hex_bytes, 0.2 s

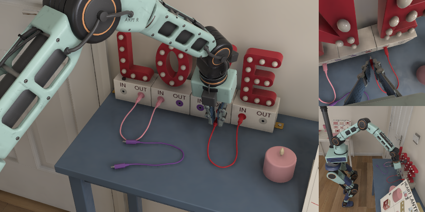R 126 765 905, 11 95 30, 93 1 -36, 11. Camera 817, -2 62 78, 100 3 0

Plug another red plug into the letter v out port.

87B7FE8227F78027FBFFE
